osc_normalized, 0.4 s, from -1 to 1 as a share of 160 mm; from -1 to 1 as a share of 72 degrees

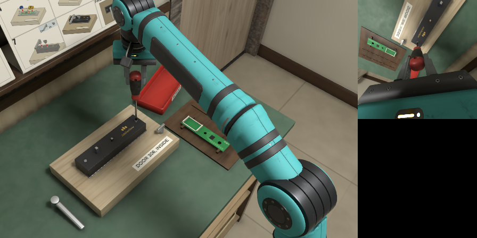R 829 -89 265, 0 -1 -100, 68 74 -1, 31. Base. Camera 250 427 992, 41 -52 -75, -72 -69 8

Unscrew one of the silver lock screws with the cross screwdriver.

[0.000, 0.001, 0.000, 0.001, -0.001, 0.666, 0.61, 0.000, 0.000, 0.000]
